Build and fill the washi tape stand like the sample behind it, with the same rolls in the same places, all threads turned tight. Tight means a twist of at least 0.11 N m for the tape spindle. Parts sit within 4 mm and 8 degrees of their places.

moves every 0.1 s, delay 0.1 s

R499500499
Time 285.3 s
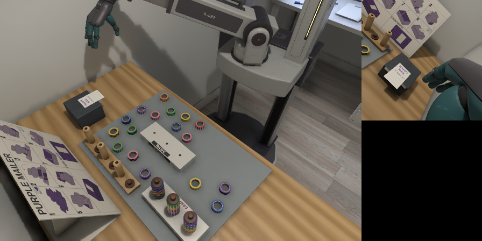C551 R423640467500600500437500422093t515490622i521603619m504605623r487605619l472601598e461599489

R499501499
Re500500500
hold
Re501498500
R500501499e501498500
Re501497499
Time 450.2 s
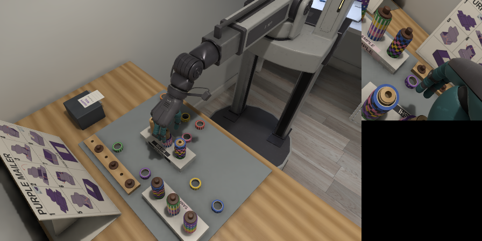C551 R487669372500600500432500426053t515513622i524580623m507581623r492529572l482530565e519621415

R535499449500502500500t500501500r500501503l500502504
R535511449500502500500r500501502l501501502
R530524455r500501502l501501502
R525538463500501499500r500501502
R517543475
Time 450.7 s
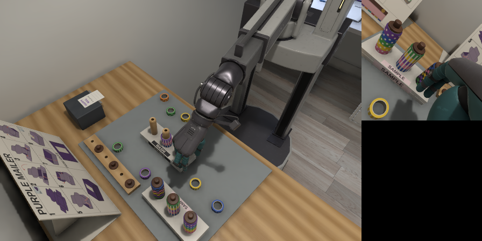C551 R504674347499600501430500429053t515514622i524581623m507582623r492530577l482532570e533622392

R508538488499501500500
R502525496l500500501
R500511500
hold
hold
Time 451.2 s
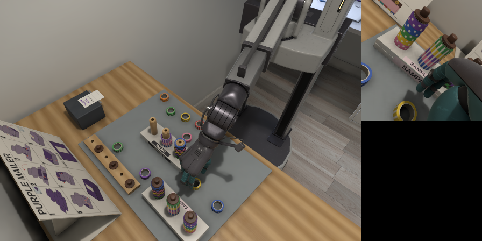C551 R508688342499600500429500430053t515514622i524581623m507582623r492531578l482532571e537635386

R499500500
R499504500t500503500i500496500m500496500
R499512500t500507500i500492500m500493500
R498517500500500499500t500510500i500489500m500490500
R498517500t500509500i500495500m500494500
R499515500t500506500i500496500m500494500
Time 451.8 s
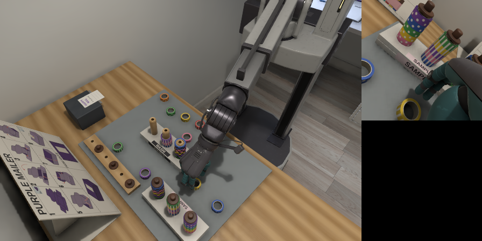C551 R508692342500600500429500430040t515520622i524574623m507575623r492531578l482532571e537638386

R499511500t500494500i499500500m500499500
R499506500t500501499i499494500m500494499r500500498l501500499
Rt501506497i499493499m500493498r500499496l501499497
Rt501510498i500492499m499492498l502499496
Rt501511498i500493499m499493498r500499496l502499496
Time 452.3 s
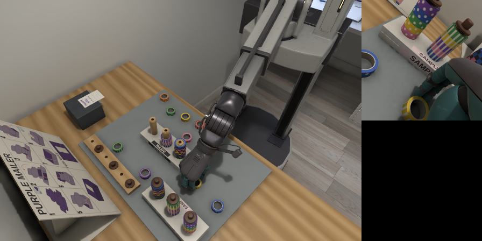C551 R508697342500600500429500430033t515521622i523569623m507569623r492531577l482532569e536642386

Rt501512497m499493498r500499496l502500496
R499493500t501514497i499493499m500493498r500499496l501499496
R499479500t501515497m500492498r500499496l501499496
R497463504r500499496l501499496
R493450510r500499496
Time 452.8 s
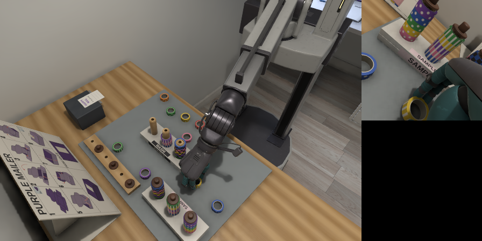C551 R508693342500600500429500430031t515521622i524567623m506568623r492529571l483530563e536639386

R486447519t500513497r500499496
R478451530500501500500t500512497m500493498r500499496l500501499
R472461539t500511498i499494499l500501499
R468471546t501510498m500494498r499500497l500501499
R467480549i499495499l500501499
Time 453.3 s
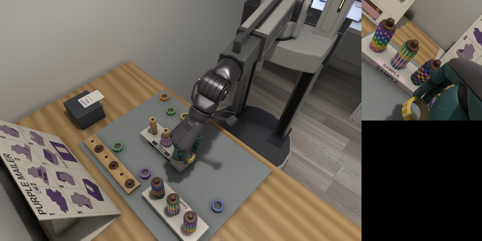C551 R500669354500600500429500430031t515521622i524567623m506568623r493528567l483530559e530619397

R466487550t501509498m500495498r500501498l500501499
R469493545i500496499r500501498
R475498535t500509498m500495499r500501498
R484500522t501512497i500495499r500501498
R493500509t501514497i499494499m500493498
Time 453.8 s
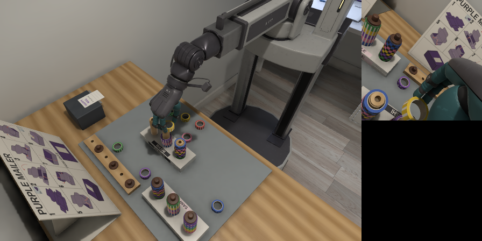C551 R484662377500600499429500430032t515521622i524567623m507568623r492529565l483531557e519614417

Ri499493499
R499500499501501500500
Rt501512498
Rt501510498i499494499m499494498
Rt501509498i499495499
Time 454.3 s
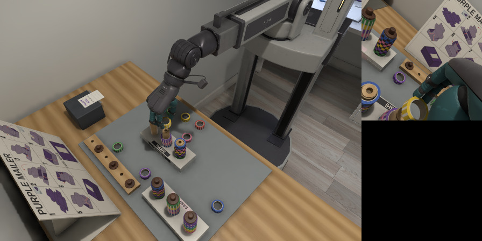C551 R483662380500600500428501431031t515521622i524567623m507568623r492529564l483531557e518613419

R499506499t501507498i499497499m500496498
R498516498m500496499r499500500l501500502
R498521498499500500500t500508498
R499519498t501513497i499494499m500494498
R500518499t501515497i499493499m500493498r500500499
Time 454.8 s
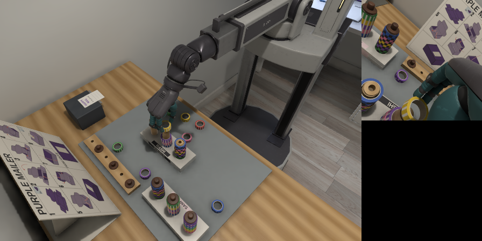C551 R482667379500600500428500431032t515521622i524567623m506568623r492529565l483531557e517618418

R500520500m500492498r500500498l501500500
R499520500i499493499
R499517500t501513497
R499511500t501512498
Rt500510498i499494499m499494498
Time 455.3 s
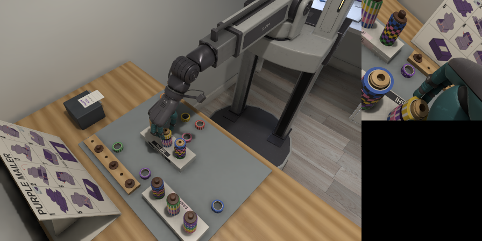C551 R482677379500600499428500431031t515521622i523567623m507568624r492529564l483531557e517626418

R499501500t500508498i500496499m499495498
Rt500507498i500497499m500496498l501500502
Rt500506499r499501501l501500503
Rt500503500i500498500m500498500l500500501
R500500500500501500500t500501500i499500500m499500500r500500499l500500499
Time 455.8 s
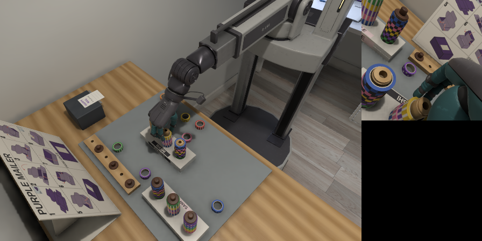C551 R482678379500600499428500431033t515520622i524567623m507568623r492529565l483531558e517627418

R500500500500502500500t500501500i500501500
R499500499500503500500t501500500m500501500
R499498499500503500500t500499500i500501500m500501500
R499496500500503500500i500501500m500502500
R499487500500505500500t500495500i500505500m500505500r500500501l500500501
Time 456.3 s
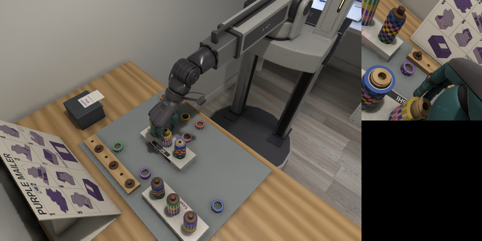C551 R482678379500600499425500433036t515518622i524568623m506569623r492529564l483531557e518627418

R497474500500509500500t500493500i500511500m500510500r500500503l500499505
R489466500501516500500t500493500i500512500m500510500r500499506l500501509
R476467500501524500500t500497500i500508500r499501509l500500506
R464477499500530500500t500501500l500500506
R456494499500534500500r499502505l500500505
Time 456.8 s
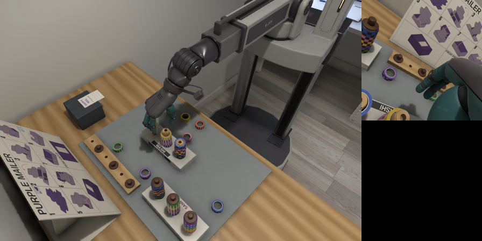C551 R478665379500600500412500452054t515511622i524580623m506580624r492529571l482531563e517616414

R454509499500536500500t500502500r500501503l500501503
R455518499501536501500r500501503l500501502
R458524500501536501500r500501502l500501502
R459528500500537501500l500501503
R459532500500536500500
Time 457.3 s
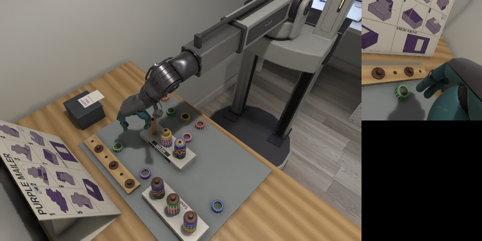C551 R456669379500600499401500513053t515514622i524581623m506581624r491531577l482531568e501619397

R459536499501534500500
R466536499501528500500
R477530500501519500500
R487521500500510500500
R495509500500504501500
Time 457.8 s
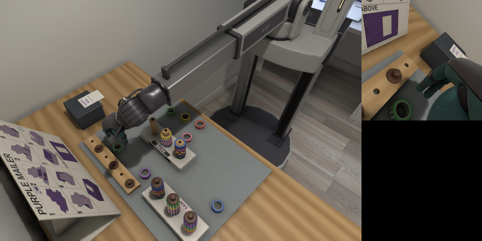C551 R438685379500600500422501562053t515514622i524581623m506581623r491531578l482532570e480634382

hold
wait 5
R500500500
hold
hold
R500508500500500499500t500503500i500498500m500495500
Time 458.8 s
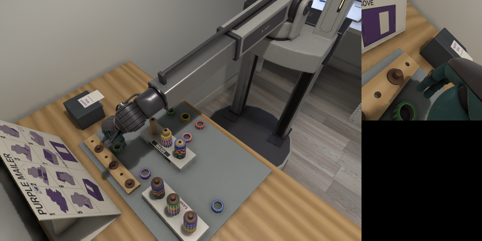C551 R437688379500600500424500565053t515514622i524581623m506581623r491531578l482532570e478636381

R499515501t500507500i500494500m500492500
R499518501t500510500i500491500
R499516501t500509500i500490500m500494500
R500513500i500495500m500495500
R500509500t500497499i500496500m500495499
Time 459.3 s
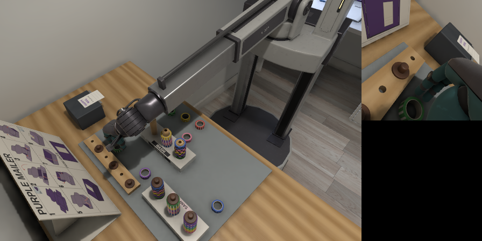C551 R437694379500600500424500565035t515522622i524573623m506573623r491531578l482532570e478641381

Rt500502498i499494499m500494498r500499498l501500499
Rt501507498i499493499m500493498r500499496l501499497
Rt501509498m500496499l502499496
Rt501510498i500495499m500496499r500499496l502499496
R500498500t501511498m500495499r500499496l502500496
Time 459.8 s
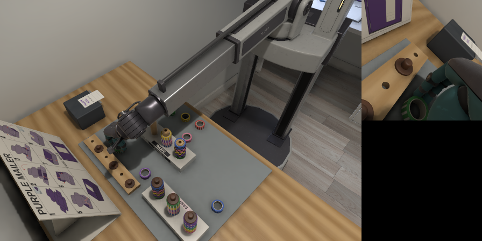C551 R437697379500600500424500565032t515521622i524568623m506568623r492531576l483531567e478643381

R500487500500496500500i499494499r500499496l501499496
R501472500500490500500r500499496l501499496
R505457501500480500500r500499496l500499496
R511449501500471500500t501511497r500499496
R519449501500466500500t501512497r500499496
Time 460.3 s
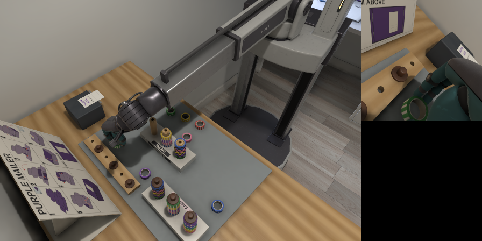C551 R438686379500600500415500553031t515522622i524568623m506568623r492529571l484530561e481634385

R525455501500464500500t501514497i499493499m500494498r500499496l500501499
R532463501500462500500r500500496l501501499
R538471501500462500500l500501499
R544480501499462499500m500493498r500500497l500501499
R548487501499462499500t500511497r500500497
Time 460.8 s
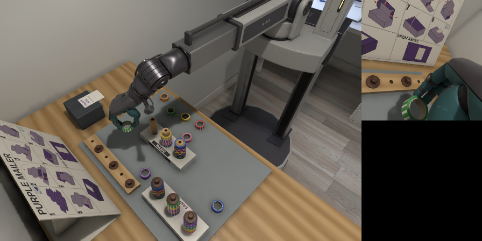C551 R452664379500600501400500490031t515523622i524569623m506568623r492528566l483531557e498615403

R553494501499463499500
R554499501500467499500t500510498m500494499r500501498
R546503500500475499500t501510498i499494499
R533505500500484499500
R517504500499492498500t501510498m500495498
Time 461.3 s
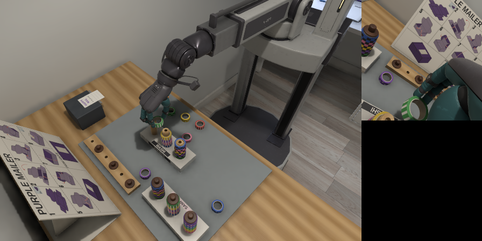C551 R478661380499600501423500436031t515522622i524568623m506568624r492529564l483531556e515613417

Rt501508498i500495499m500496498
R500501499500500499500
hold
Rt501513497i499495499m500495498
R499502500t501515497i499494499
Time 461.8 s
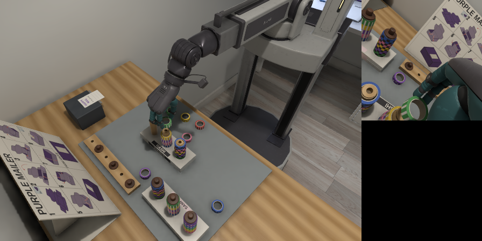C551 R483662380500600500428500431031t515521622i524568623m506567623r492529564l483531556e518613419

R498512499i499493499m500493498
R497522497
R498524498i499492499
R499520499t501511497m500493498
R500517500t501509498i499494499m500494499
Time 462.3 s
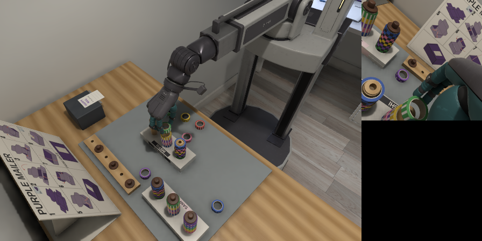C551 R482669379500600500428500431031t515522622i524568623m506568623r492529564l483531556e517619418

R499514500t501507499i499495499m500495499
R499509500t501506499m500496499l501500502
Rt501504499i499496499m500497499r499500501l501500504
Rr499500503l501500505
Rr499501503l500500505
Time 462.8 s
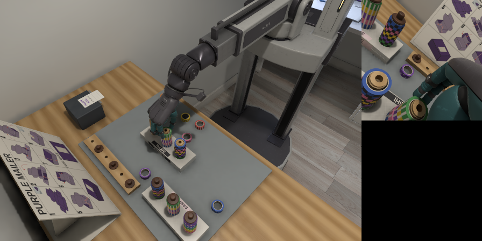C551 R482675379500600500428500431032t515520622i524567623m506567623r492529565l483531557e517624418

Rt500507499i499497500r500500501l500500502
R500500500500501500500t500502500i500499500m500499500r500500498l500500499
R500500500500502500500t500499500i500501500m500501500l500500498
R499500500500503500500
R499499500500503500500t500499500i500501500m500501500
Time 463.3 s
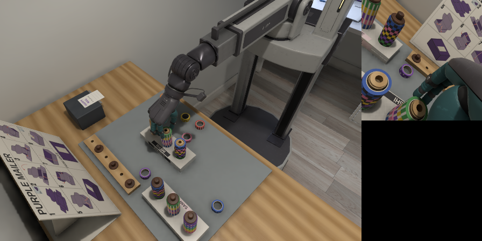C551 R482675379500600500427500432034t515519622i524568623m506568624r492529567l482531559e518624418

R499497499500503500500t500499500i500501500m500501500
R500493499500504500500t500497500i500503500m500503500
R501481500500510500500t500494500i500508500m500508500r500500503l501500504
R503470502500517500500t500492500i500511500m500512500r500501505l500501505
R508469506500522500500t500496500r500501506l500501508
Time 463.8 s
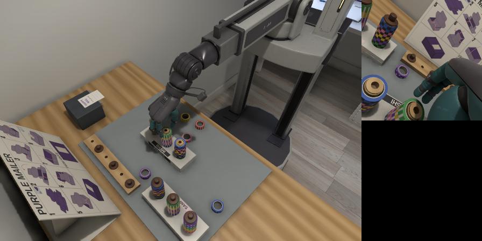C551 R483671379500600500421500439041t515516622i524572623m506572624r492529567l482531559e520621417

R515479509500526500500t500499500r499502505l500501505
R520499511501530500500t500502500r500501503
R523517512501533500500t500502500r500501503l500501502
R522528512501535500500t500502500l500501502
R521534511501536500500r500500503l500500505
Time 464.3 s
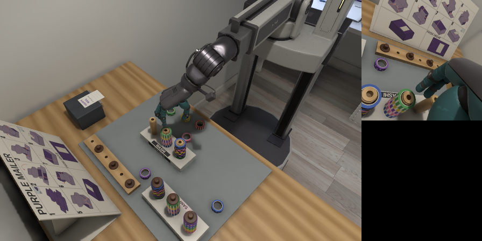C551 R491665384500600500401500483053t515513622i524581623m506581624r492531575l482532566e533616412

R519539510501536500500l500500504
R517541509501534500500
R512537507501527499500
R508530505501518499500
R504518503500509499500
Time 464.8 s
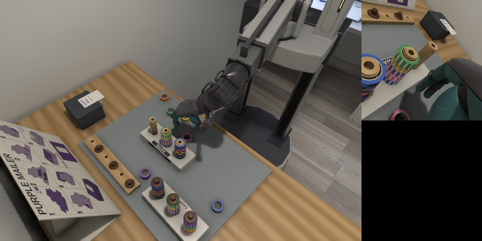C551 R500683389500600500409500542052t515514622i524581623m506581624r492531578l482532570e540631402

R501507501
hold
hold
R499508499t500503500i499499500m500495500
R499516499501500500500t500507500i499496500m500492500
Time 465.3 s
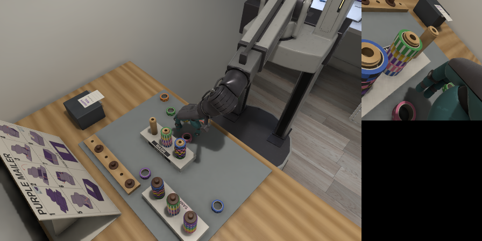C551 R502688389500600500413500549052t515514622i524581623m506581624r492531578l482532570e540635400

R499519499t500510500i500492500
R499518500t500509500i500491500m500493500
R500514500i500493500m500494500
R500509500t500498499i500494499m500495499
R499505500t500504498i499493499m500493498r500500497l501500499
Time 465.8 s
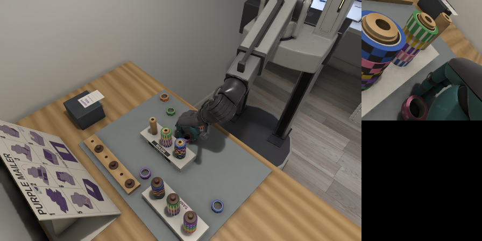C551 R502696389500600501413500549034t515523623i524572623m506571624r492531578l482532570e540642400

Rt501510497i499492499m500492498r500499496l501499496
Rt501514496m500494498r500499496l502499496
Rt501515496i500493499m500494498r500499496l502499496
R499498500500499500500r500499496l502500496
R499486500500495500500t501513497m500493498r500499496l501499496
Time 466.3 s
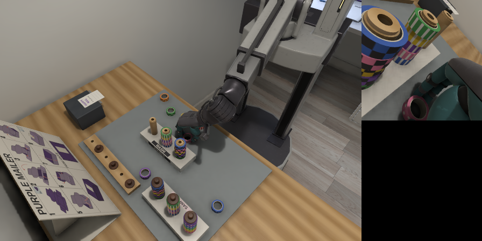C551 R502697389500600501413500549031t515523621i524569623m506568623r492530574l483531565e540642400

R498472500500489500500r500499496l501499496
R495458500500478499500r500499496l500499496
R491450500500469499500r500499496
R486450501500464500500i498493499r500499496l500500498
R481454502500461500500r500499496l500501498
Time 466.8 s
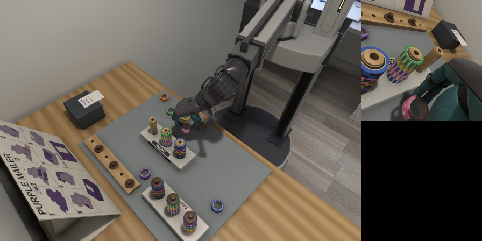C551 R499678389501600501401501515031t515523621i525568623m506568623r492529569l483530559e541629407

R473461503499461500500
R465469503499462500500
R455479503499462499500t502514497r500501498
R448488504500464499500
R453497504499472500500
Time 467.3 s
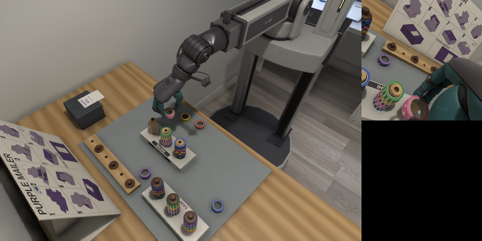C551 R483662391501600501414502449031t515523621i524568623m506568623r492528565l483531557e525613423

R464503503499482501500t501511497m500494498r499501497
R480504502499491501500t501510498
hold
Rt501510498m500495499
Ri499494499
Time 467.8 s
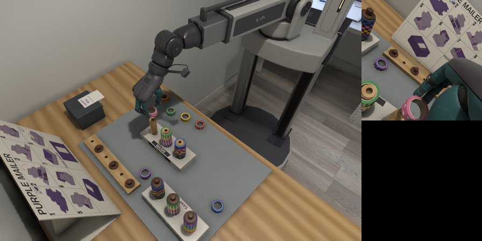C551 R470662392500600500429500430031t516522622i524568623m506568623r492529564l483531557e507613429

R499503499
R499512499t501510498
R499521499t500509498
R499523499t500508498
R499520499i500495499
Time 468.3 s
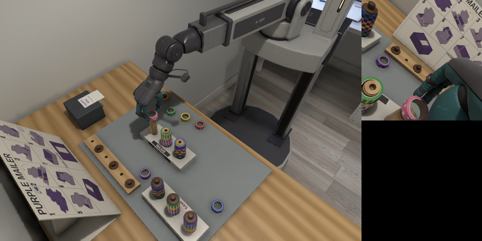C551 R470668392500600500428500430031t515522622i524568623m506568623r492529564l483531557e507617429

R500523500m500496499
R500529500t501510498
R500536500t501512497i499494499m500495498
R500538500t501513497
R500531500m500494498
